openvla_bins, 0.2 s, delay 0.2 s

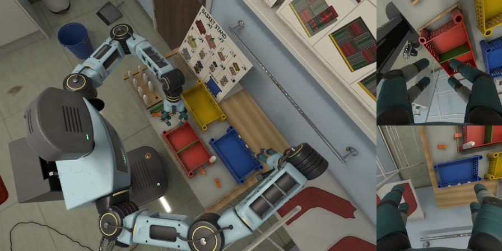R 272 153 696, -4 31 95, -39 -88 27, 112, tips 19 -66 131, 19 66 131, -19 66 131, -19 -66 131. L -59 -23 900, -2 63 77, 100 -3 5, 32, tips 18 24 131, 19 -24 131, -19 -24 131, -19 24 131. Base. Camera 1066, 4 -31 -95

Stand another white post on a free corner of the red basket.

128 128 128 128 128 128 255 128 128 128 128 128 128 128 128 128 128 128 128 100 106 144 128 131 137 74 128 128 128 128 128 128 128 128 128 128 128 128 128 128 128
